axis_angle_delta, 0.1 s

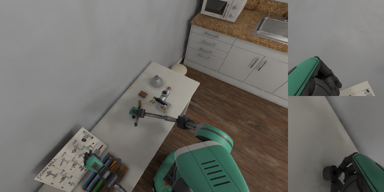R 649 -140 16, 7 -24 -97, 97 26 1, 6, tips 18 32 107, 18 60 108, 6 45 62, -10 42 56, -22 42 51. L 589 299 334, 85 -12 -52, -53 -15 -83, 0, tips 21 -44 80, 17 -48 124, 6 -44 75, -10 -40 66, -22 -39 59. Base. Camera 159 154 1257, 38 -35 -86, -78 -62 -9

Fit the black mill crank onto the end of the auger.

right position: 0.2 -0.3 3.0; rotation: 0.96 0.27 0.00 8.4; gripper: 0.0; thumb: 0.1 1.7 -1.0; index: 0.4 -1.9 -1.2; middle: 0.0 -0.1 0.0; ring: -0.1 0.0 0.1; little: 0.0 0.0 0.0
left position: -0.1 0.0 0.1; rotation: -0.45 -0.88 0.13 0.1; thumb: 0.0 0.0 0.0; index: 0.0 0.1 0.0; middle: 0.0 0.0 0.1; ring: 0.0 0.0 0.0; little: 0.0 0.0 0.0
base: 0.0 0.0 0.0
